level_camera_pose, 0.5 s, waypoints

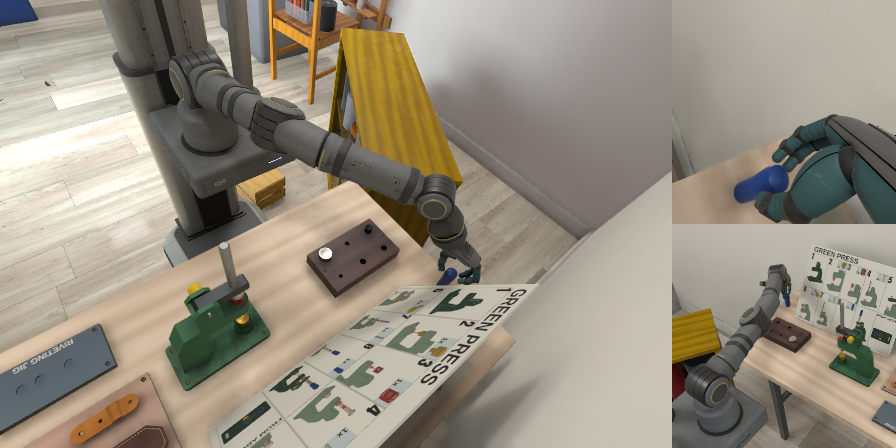R 323 610 351, -1 100 0, 89 1 -46, 31, tips 13 19 104, 20 61 105, 5 62 104. Base. Camera 672, 10 80 60, 99 -12 0
R581653338499600500589501454031t500500500i500500500m500500500 B500500500

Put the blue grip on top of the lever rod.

R581656338499600500589501454033t500498500i500500501
